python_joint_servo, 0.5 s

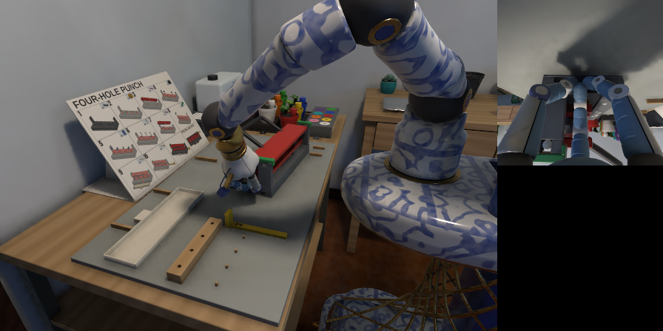R joints -64 55 -51 105 18 52 46, 456 87 41, -6 -50 -87, 82 -52 25, 4, tips 0 -12 148, 12 6 148, 4 -2 139. Torso joints 520. Base. Camera 209 743 453, 32 -83 -45, -94 -34 -3
arm.servo_j([-1.122, 0.967, -0.891, 1.828, 0.320, 0.903, 0.796])
arm.gripper.move(0.004)
arm.move_thumb(0.000, -0.012, 0.148)
arm.move_index(0.012, 0.006, 0.148)
arm.move_middle(0.004, -0.002, 0.139)
torso.move(0.520)
base.move(0.000, 0.000, 0.000)

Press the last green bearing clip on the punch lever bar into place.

arm.servo_j([-1.101, 0.964, -0.893, 1.861, 0.312, 0.871, 0.773])
arm.gripper.move(0.025)
arm.move_thumb(0.000, -0.009, 0.147)
arm.move_index(-0.003, 0.002, 0.141)
arm.move_middle(-0.043, 0.025, 0.155)
